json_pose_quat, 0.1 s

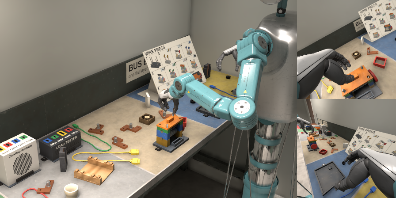R 333 -174 192, -29 50 -82, 87 50 0, 72, tips 15 3 124, 24 90 126, 7 90 125. L 322 376 171, 2 -28 -96, -100 -2 -2, 26, tips 15 -26 125, 24 -67 126, 7 -67 125. Base. Camera -578 1691 1002, 55 -71 -44, -79 -62 1
{"right": {"position": [0.333, -0.174, 0.192], "rotation": [0.261, -0.477, -0.825, -0.152], "gripper": 0.072, "thumb": [0.015, 0.003, 0.124], "index": [0.024, 0.090, 0.126], "middle": [0.007, 0.090, 0.125]}, "left": {"position": [0.322, 0.376, 0.171], "rotation": [0.093, 0.705, -0.694, 0.109], "gripper": 0.026, "thumb": [0.015, -0.026, 0.125], "index": [0.024, -0.067, 0.126], "middle": [0.007, -0.067, 0.125]}, "base": [0.000, 0.000, 0.000]}

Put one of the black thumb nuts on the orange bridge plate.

{"right": {"gripper": 0.073, "index": [0.024, 0.091, 0.126]}, "left": {"position": [0.324, 0.371, 0.171], "rotation": [0.089, 0.702, -0.698, 0.109], "gripper": 0.028, "thumb": [0.015, -0.025, 0.125], "index": [0.024, -0.068, 0.126], "middle": [0.007, -0.068, 0.125]}}
